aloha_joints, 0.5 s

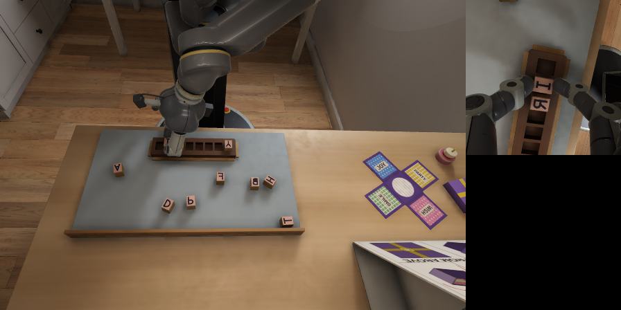R joints -55 63 -84 133 43 60 103, 406 -175 856, -10 -34 -94, -99 10 7, 23, tips 0 -24 176, 30 105 171, 0 22 178, -30 105 171. Torso joints 696. Camera 824 -160 1406, -51 20 -84, 27 96 7
[-0.956, 1.107, -1.467, 2.319, 0.753, 1.051, 1.793, 0.15, 0.000, -0.024, 0.176, 0.030, 0.105, 0.171, 0.000, 0.022, 0.178, -0.030, 0.105, 0.171, 0.696]

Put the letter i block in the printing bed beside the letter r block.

[-1.031, 1.161, -1.476, 2.365, 0.828, 0.988, 1.836, 0.05, 0.000, -0.021, 0.175, 0.030, 0.105, 0.171, 0.000, 0.017, 0.176, -0.030, 0.105, 0.171, 0.696]
